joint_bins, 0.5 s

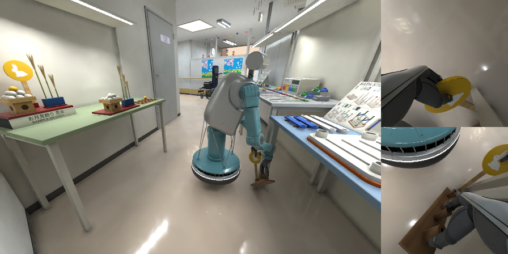R joints 36 11 -54 67 11 -71 -48, 399 -173 259, 4 -71 -71, -10 70 -71, 78, tips 15 4 125, 21 97 127, 4 96 126. L joints 30 18 -39 59 29 -51 120, 413 183 209, 5 -68 -73, 15 -72 68, 3, tips 16 -38 124, 22 -56 125, 4 -57 125. Torso joints 18. Base. Camera -20 -1166 1036, -18 91 -37, 98 18 -1

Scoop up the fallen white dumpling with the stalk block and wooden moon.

130 125 128 120 128 132 127 168 128 128 128 128 128 128 128 128 128 133 124 128 117 131 130 123 0 128 128 128 128 128 128 128 128 128 128 128 128 128
